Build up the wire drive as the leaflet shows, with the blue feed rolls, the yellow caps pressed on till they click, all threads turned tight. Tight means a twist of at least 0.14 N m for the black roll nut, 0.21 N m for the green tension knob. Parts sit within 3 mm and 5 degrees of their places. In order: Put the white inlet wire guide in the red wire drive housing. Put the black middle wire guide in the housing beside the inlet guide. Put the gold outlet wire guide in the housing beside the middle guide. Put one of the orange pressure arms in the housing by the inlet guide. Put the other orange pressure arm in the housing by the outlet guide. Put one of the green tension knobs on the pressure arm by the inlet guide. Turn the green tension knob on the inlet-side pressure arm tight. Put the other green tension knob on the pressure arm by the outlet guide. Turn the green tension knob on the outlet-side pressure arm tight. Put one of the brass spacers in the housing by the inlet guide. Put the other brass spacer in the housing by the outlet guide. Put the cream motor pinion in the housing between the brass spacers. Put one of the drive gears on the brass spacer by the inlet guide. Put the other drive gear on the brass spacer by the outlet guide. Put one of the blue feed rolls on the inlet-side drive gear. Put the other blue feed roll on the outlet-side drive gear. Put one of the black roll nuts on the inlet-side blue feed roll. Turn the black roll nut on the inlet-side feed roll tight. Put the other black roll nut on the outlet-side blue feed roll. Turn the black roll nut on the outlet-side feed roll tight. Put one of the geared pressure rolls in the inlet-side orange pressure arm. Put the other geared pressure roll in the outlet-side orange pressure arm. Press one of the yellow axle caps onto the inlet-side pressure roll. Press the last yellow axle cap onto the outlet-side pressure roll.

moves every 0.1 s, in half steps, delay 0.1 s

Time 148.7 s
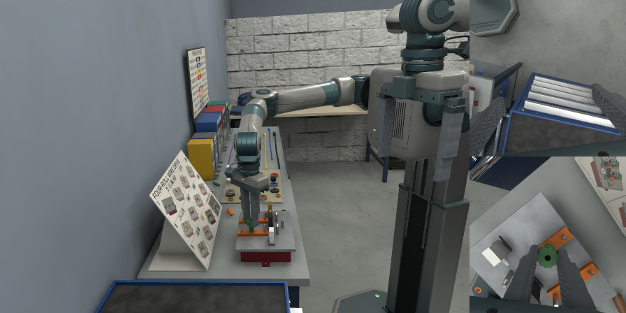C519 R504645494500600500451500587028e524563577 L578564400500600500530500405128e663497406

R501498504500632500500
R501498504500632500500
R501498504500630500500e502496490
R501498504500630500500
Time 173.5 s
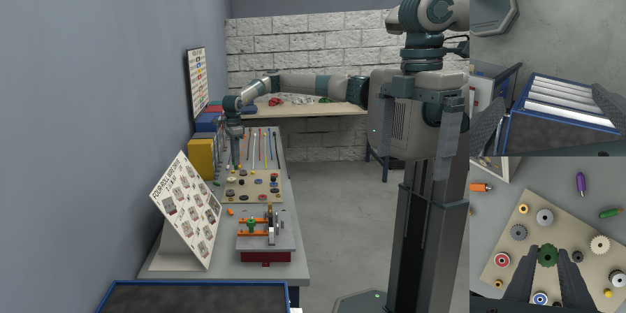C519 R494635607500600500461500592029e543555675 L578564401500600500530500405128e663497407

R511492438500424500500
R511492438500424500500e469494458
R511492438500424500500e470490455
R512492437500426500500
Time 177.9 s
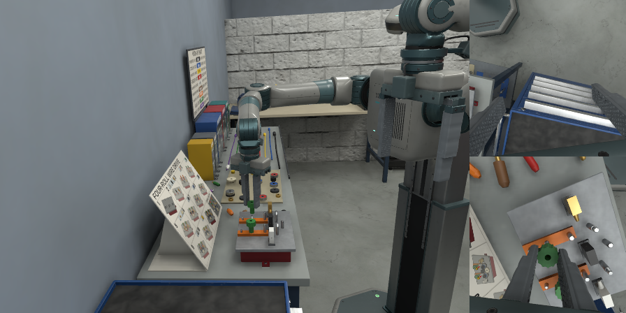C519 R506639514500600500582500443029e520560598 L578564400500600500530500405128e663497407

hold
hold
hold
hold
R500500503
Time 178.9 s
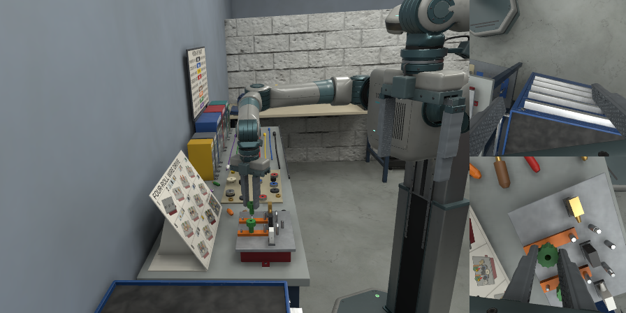C519 R506640515500600500582500443029e520561598 L578564400500600500530500405128e663497407

R501512502
R501512502
R501518502
R501498502
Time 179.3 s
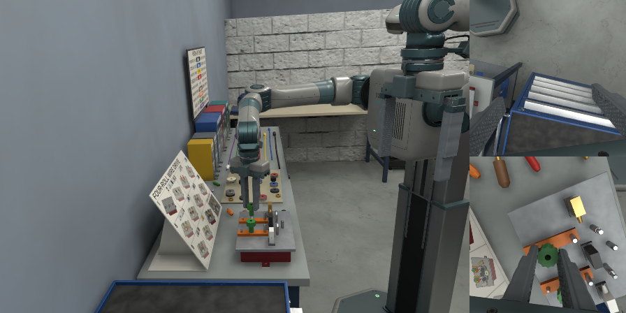C519 R506641515500600500582500443029e520561598 L578564400500600500530500405128e663497407

hold
hold
hold
hold
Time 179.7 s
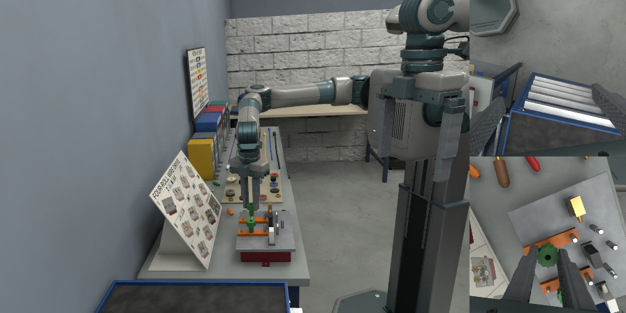C519 R505641514500600500582500443029e520561598 L578564400500600500530500405128e663497407

hold
R503492503
R503486503
hold
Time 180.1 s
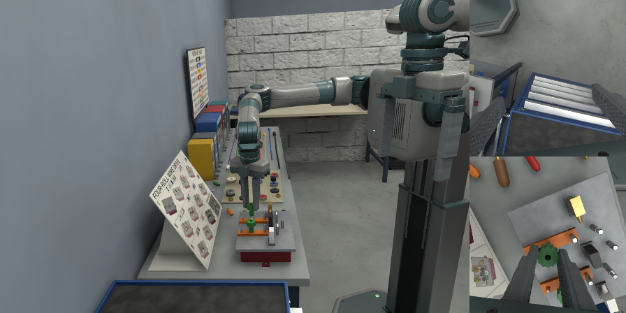C519 R506641514500600500582500443029e520561598 L578564400500600500530500405128e663497407

hold
hold
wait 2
R501500502
R501502502
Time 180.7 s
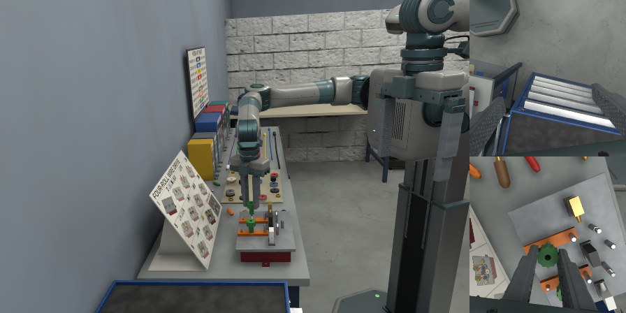C519 R506640514500600500582500443029e520560598 L578564400500600500530500405128e663497407

R501508502
R503510503
R503512503
R503512503
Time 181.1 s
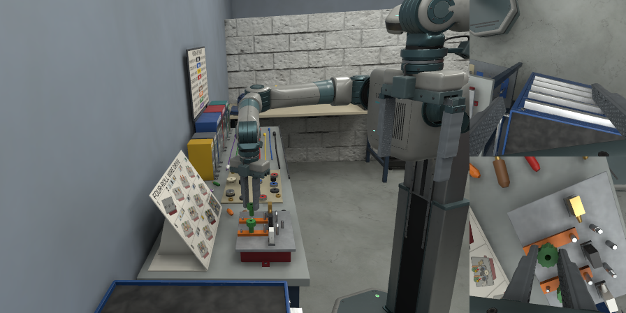C519 R506641514500600500582500443029e520561598 L578564400500600500530500405128e663497407

R503514503
R503514503
hold
hold
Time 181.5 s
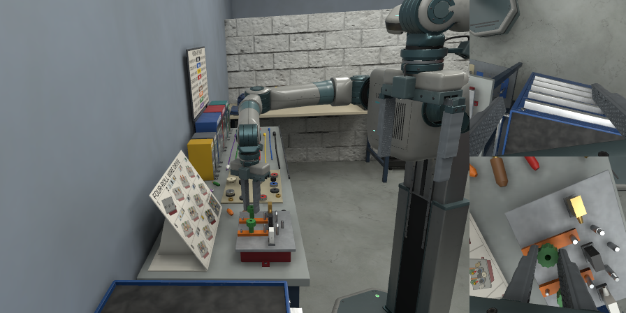C519 R506644514500600500582500443029e520563598 L578564400500600500530500405128e663497407

R501498504
hold
hold
R501498504500544500500
R501498504500588500500
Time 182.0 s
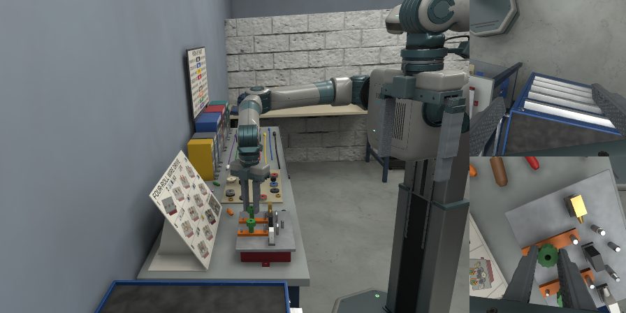C519 R506644514500600500579500439029e520563598 L578564400500600500530500405128e663497407

R501498504500620500500
R501498504500630500500
R501498504500632500500
R501498504500632500500
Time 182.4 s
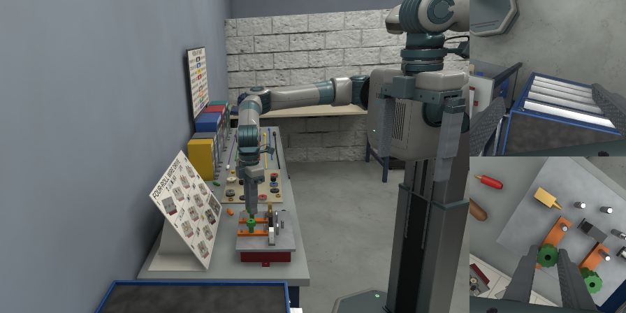C519 R506644514500600500519500402029e520563598 L578564400500600500530500405128e663497407

R501498504500632500500e500500494
R503498503500632500500
R503498503500634500500
R503498503500634500500
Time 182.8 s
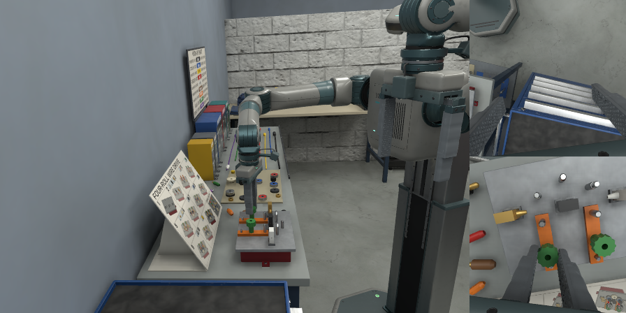C519 R506644514500600500444500417029e520563598 L578564400500600500530500405128e663497407

R503498503500634500500
R503498503500632500500
R503498503500632500500
R503498503500632500500e500500494
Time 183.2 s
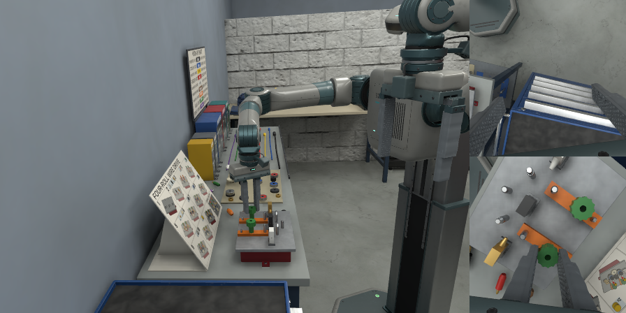C519 R506644515500600500402500481029e520564598 L578564400500600500530500405128e663497407

R503498503500634500500
R501498502500634500500
R501498502500634500500
R501498502500632500500
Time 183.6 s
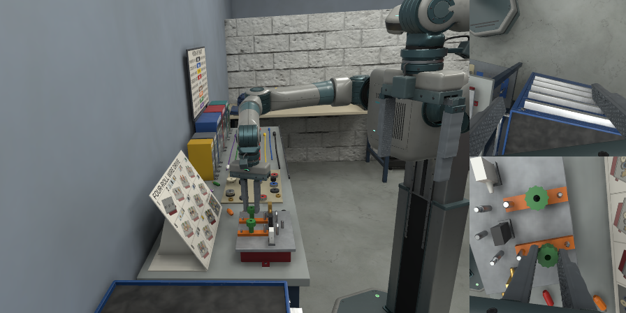C519 R506644515500600500417500556029e520564598 L578564400500600500530500405128e663497407

R500498503500632500500
R500498503500634500500
R500498503500634500500e500498494
R500498503500634500500
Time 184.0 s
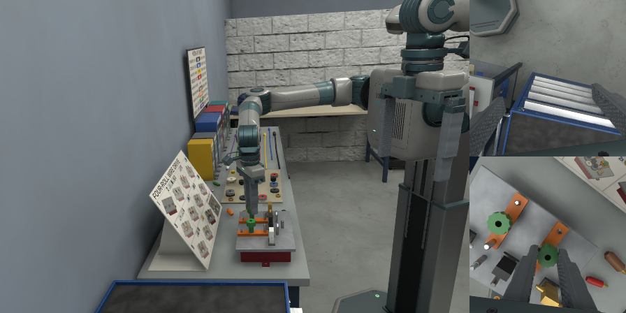C519 R506644514500600500481500598029e520564598 L578564400500600500530500405128e663497407

R500498503500632500500
R500498503500632500500
R500498503500634500500
R500498503500634500500
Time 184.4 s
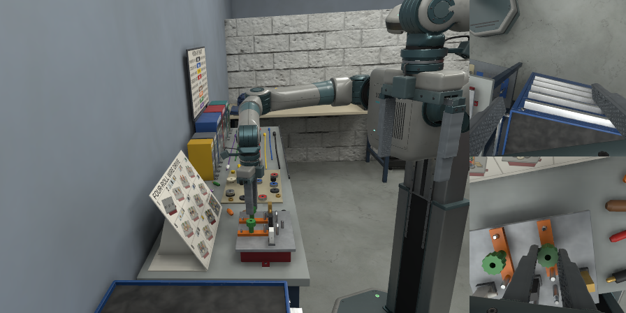C519 R506644514500600500555500583029e520564598 L578564400500600500530500405128e663497407

R500498503500634500500
R501498504500626500500
R501498504500590500500
hold
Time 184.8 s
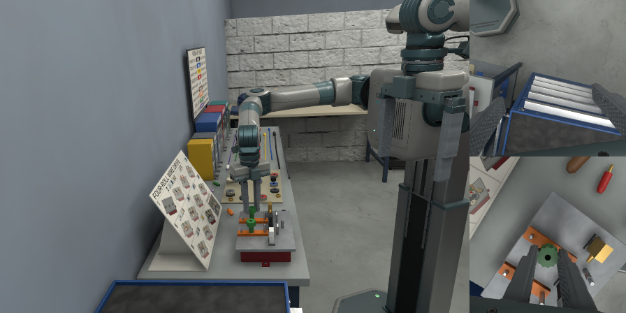C519 R506644514500600500597500526029e520565598 L578564400500600500530500405128e663497407

R501498504
R501498504500504500500
hold
hold
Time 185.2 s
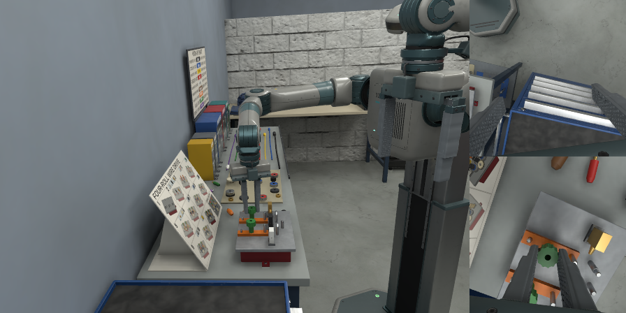C519 R506644514500600500598500519029e520565598 L578564400500600500530500405128e663497407

hold
R501498504500500500510
R501498504500500500507
hold
hold
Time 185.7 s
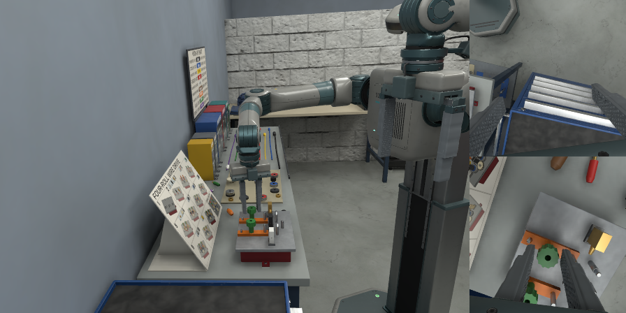C519 R506644514500600500598500518036e520565598 L578564400500600500530500405128e663497407

R501498502500476500500
R501498502500432500500
R503498503500394500500e500496494
R503498503500372500500
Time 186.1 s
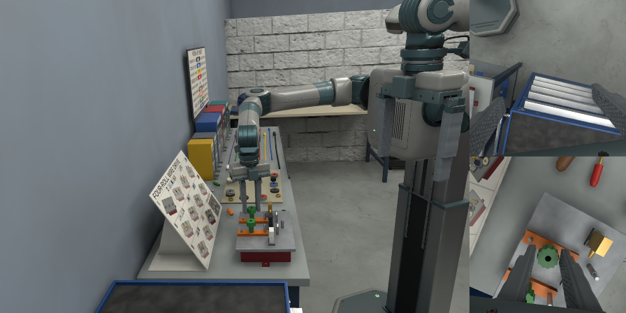C519 R506644514500600500592500539036e520565598 L578564400500600500530500405128e663497407

R503498503500366500500
R503498503500364500500
R501498502498364501500
R501498502498364501500
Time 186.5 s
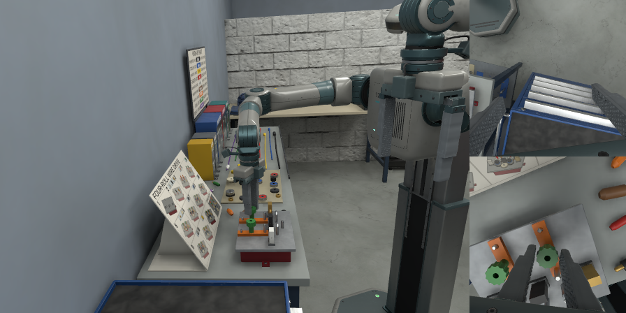C519 R506644515500600500537499593036e520564598 L578564400500600500530500405128e663497407

R501498502500362500500
R503498503500362500500
R503498503500364500500
R501498504500364500500
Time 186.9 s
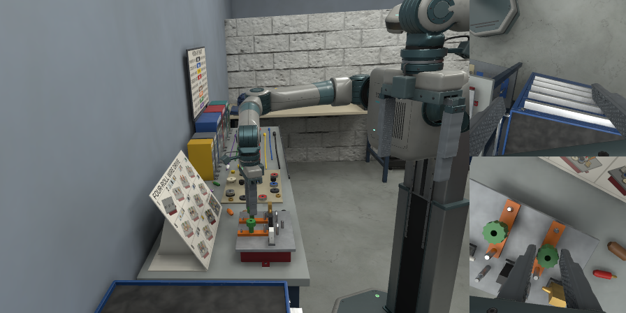C519 R506644514500600500459500591036e520564598 L578564400500600500530500405128e663497407

R500498503500364500500
R500498503500364500500e500498494
R501498502499364498500
R503498503499364498500
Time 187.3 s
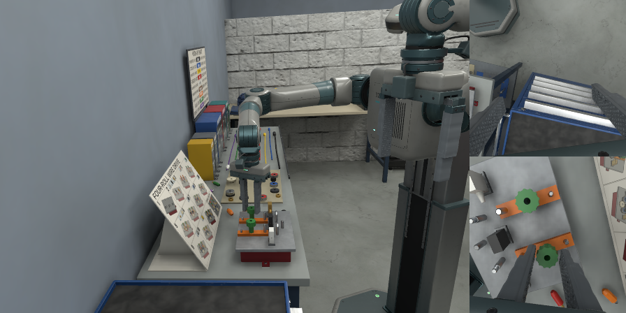C519 R506644514500600500406500534036e520564598 L578564400500600500530500405128e663497407

R503498503500364500500
R503498503500362500500
R503498503500362500500
R501498502500362500500
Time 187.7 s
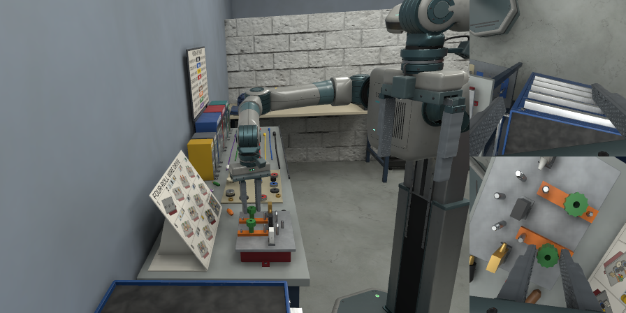C519 R506644514500600500411500455036e520564598 L578564400500600500530500405128e663497407

R501498502500364500500
R500498503500364500500
R503498503500364500500
R503498503500364500500e500496497
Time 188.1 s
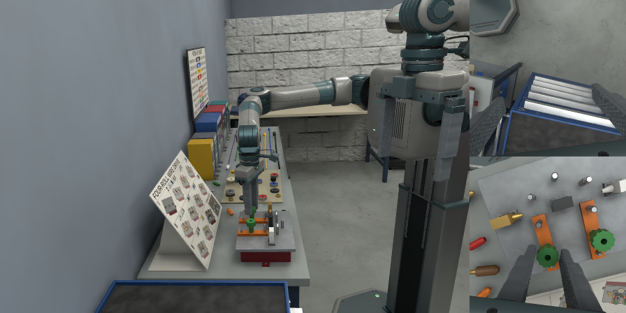C519 R506644514500600500470500404036e520564598 L578564400500600500530500405128e663497407

R503498503500364500500
R500498503500364500500
R500498503500388500500
R501498502500430500500
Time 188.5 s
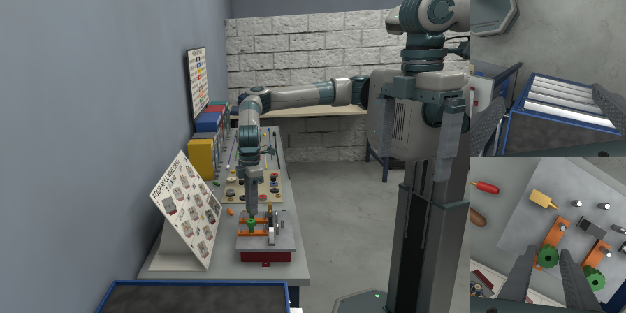C519 R506644514500600500548500412036e520563598 L578564400500600500530500405128e663497407

R503498503
hold
hold
hold
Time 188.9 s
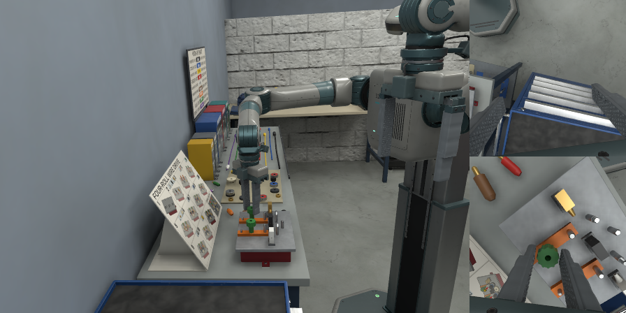C519 R506644514500600500565500424036e520563598 L578564400500600500530500405128e663497407

R500498503500500500464
hold
hold
hold
R501498504500524500500
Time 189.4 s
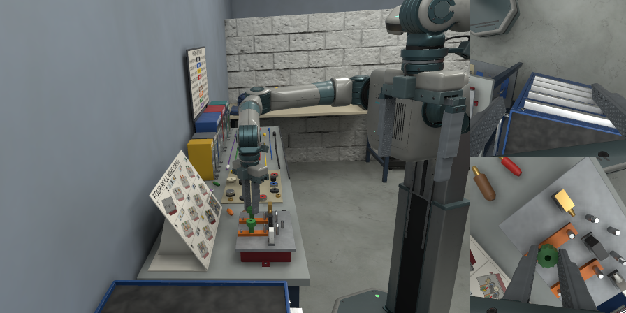C519 R506644514500600500565500424029e520563598 L578564400500600500530500405128e663497407

R501498504500564500500
R501498504500602500500
R501500504500622500500
R500500503500630500500e501498492
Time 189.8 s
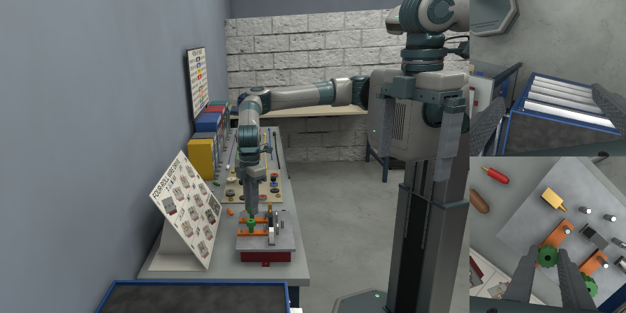C519 R506644514500600500532500405029e520564598 L578564400500600500530500405128e663497407

R500498503500630500500
R501498504500632500500
R501498504500632500500
R501498504500632500500
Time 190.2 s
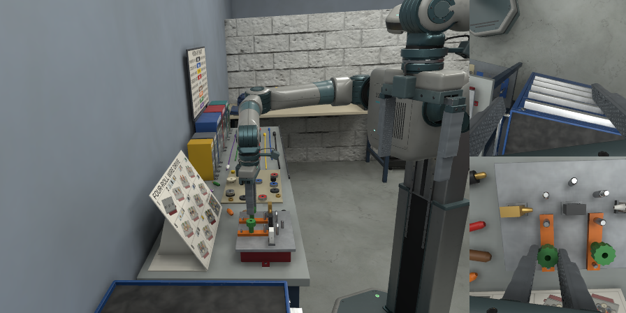C519 R506644514500600500457500410029e520563598 L578564400500600500530500405128e663497407

R501498504500630500500
R501500504500630500500
R501500504500630500500
R501498504500630500500
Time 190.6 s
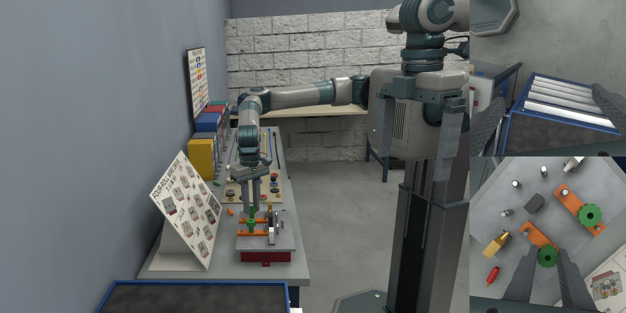C519 R506644514500600500406500465029e520564598 L578564400500600500530500405128e663497407

R501498504500630500500
R501498504500632500500e500498497
R501498504500632500500
R501498504500632500500
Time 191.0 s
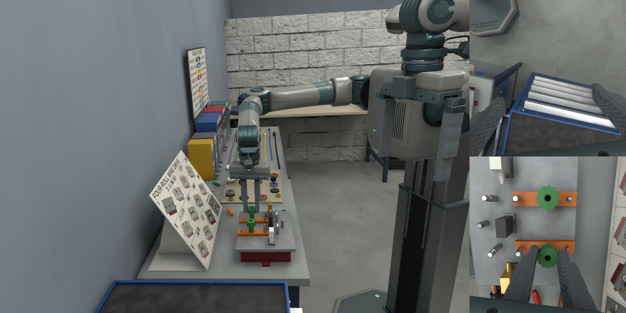C519 R506644514500600500408500540029e520564598 L578564400500600500530500405128e663497407

R501498504500632500500
R501498504500630500500
R501500504500630500500
R501498504500630500500
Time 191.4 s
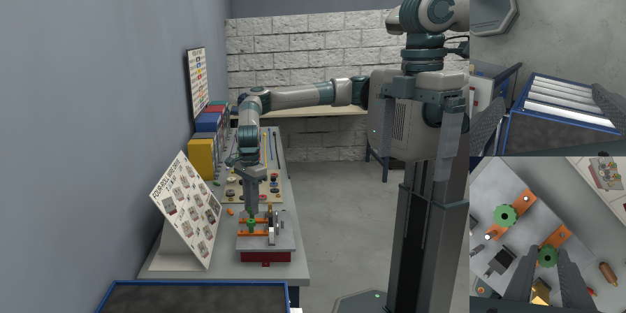C519 R506644514500600500463500593029e520564598 L578564400500600500530500405128e663497407

R501498504500632500500
R501498504500632500500
R501498504500632500500
R501498504500630500500e500498494
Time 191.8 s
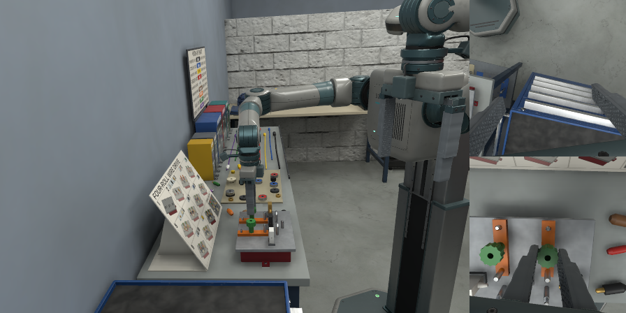C519 R506644514500600500538500592029e520565598 L578564400500600500530500405128e663497407

R501498504500630500500
R501498504500608500500
R501498504500568500500
hold
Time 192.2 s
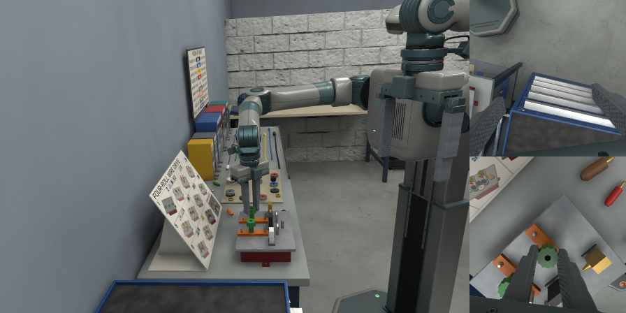C519 R506644514500600500589500546029e520564598 L578564400500600500530500405128e663497407

hold
hold
hold
R501498504500498500510
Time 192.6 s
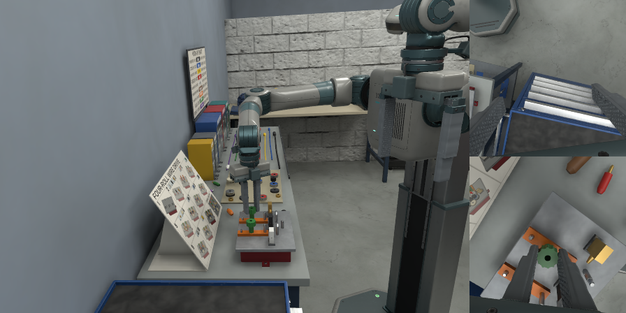C519 R506644514500600500592500539029e520564598 L578564400500600500530500405128e663497407

R501498504500498500507
R501498502
R503498500500500500500
R503498500500492500500
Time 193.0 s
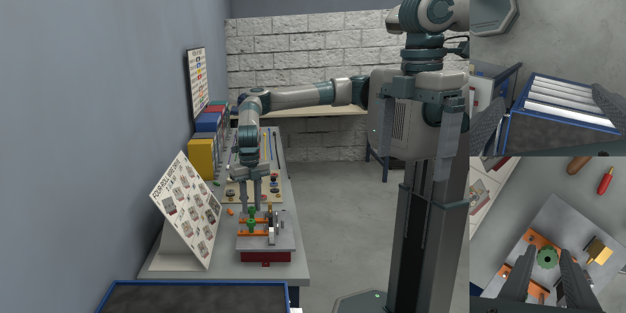C519 R506644515500600500592500539036e520564598 L578564400500600500530500405128e663497407

R503498500500456500500
R503498503500412500500
R503498503500380500500
R501498504500368500500
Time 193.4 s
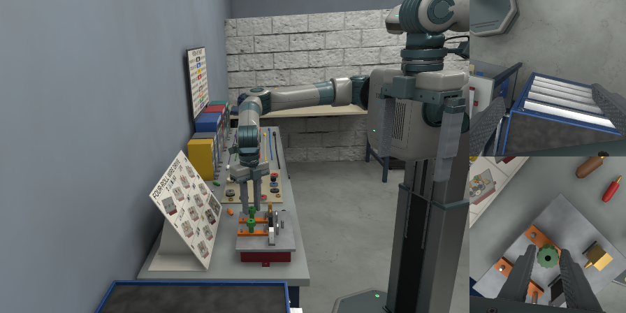C519 R506644514500600500576500565036e520564598 L578564400500600500530500405128e663497407

R500498503500364500500
R501498502500364500500
R501498502500364500500
R503498503500364500500
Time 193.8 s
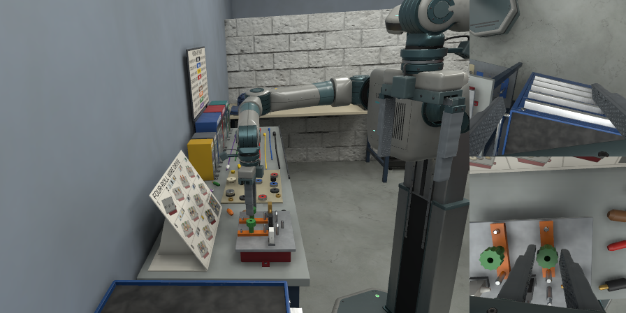C519 R506644514500600501506499600036e520564597 L578564400500600500530500405128e663497407

R503498503499364498500e500496497
R503498503499362498500
R501498502497362500500
R501498502498364501500
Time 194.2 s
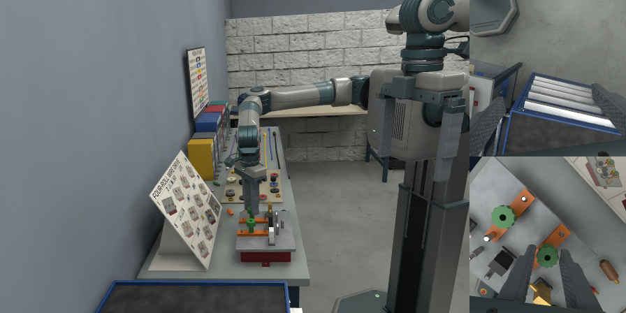C519 R506645514500600500432500574036e520564598 L578564400500600500530500405128e663497407

R501498502498364501500
R501498504500364500500
R501498504500364500500
R501498504500364500500
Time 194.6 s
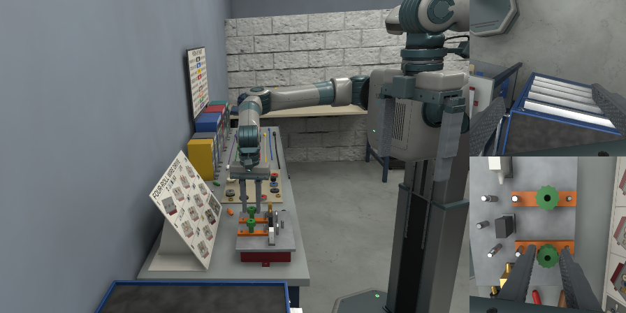C519 R506644514500600500400500502036e520564598 L578564400500600500530500405128e663497407

R503498503500364500500
R501498502500364500500e501496492
R501498502500364500500
R501498502500362500500
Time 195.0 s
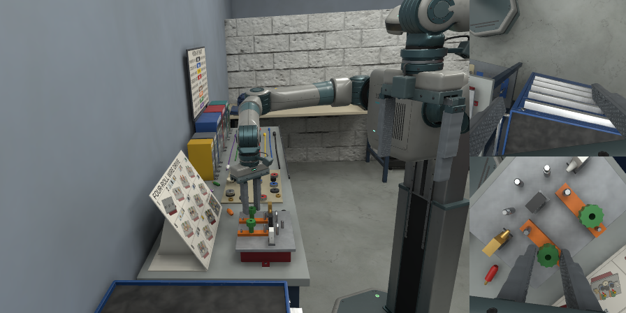C519 R506644514500600500429500430036e520563598 L578564400500600500530500405128e663497407

R503498503500362500500
R503498503500364500500
R503498503500364500500
R503498503500364500500
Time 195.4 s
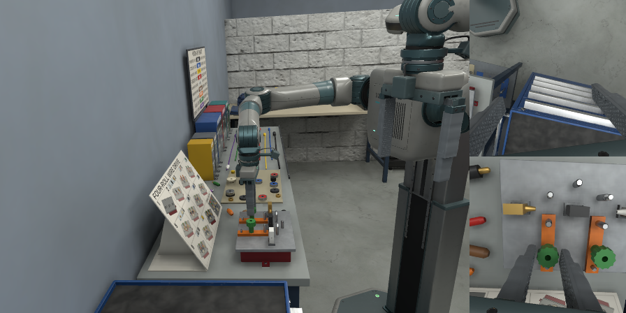C519 R506644514500600500502500400036e520563598 L578564400500600500530500405128e663497407

R500498503500364500500
R500498503500370500500
R500498503500408500500
R503500503500450500500
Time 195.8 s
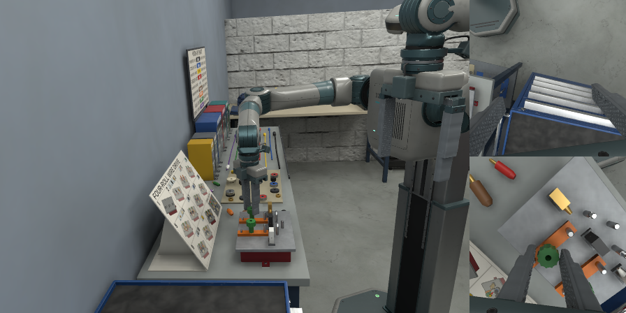C519 R506644514500600500572500430036e520564598 L578564400500600500530500405128e663497407

hold
hold
hold
R501498502500502500464
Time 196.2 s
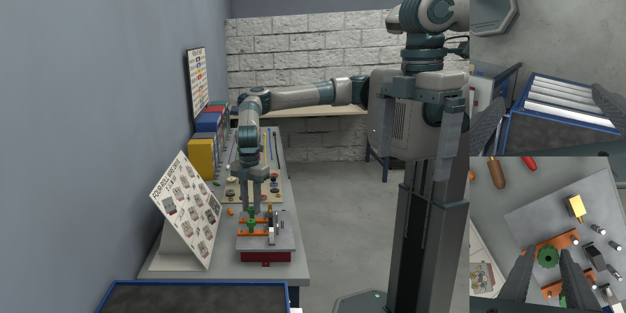C519 R506645515500600500580500440036e520564598 L578564400500600500530500405128e663497407

hold
hold
R500498503498500501500
R500498503498506501500
